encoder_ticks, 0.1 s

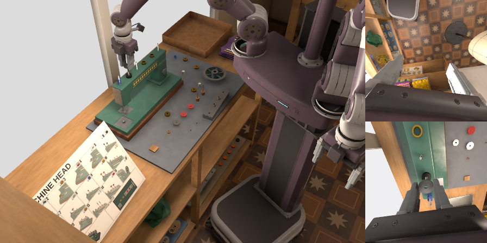R joints 44 47 7 84 0 42 -64, 403 -521 282, 1 -1 -100, -34 94 -1, 31. L joints 36 -8 26 113 0 50 -36, 294 359 432, 0 0 -100, 0 100 0, 94. Torso joints 934. Base. Camera 946 574 1230, -41 -54 -73, -79 61 -1
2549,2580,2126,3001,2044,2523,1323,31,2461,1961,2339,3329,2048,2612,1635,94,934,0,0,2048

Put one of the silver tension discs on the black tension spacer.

2549,2586,2129,2999,2043,2516,1324,0,2461,1961,2339,3329,2048,2612,1635,94,934,0,0,2048
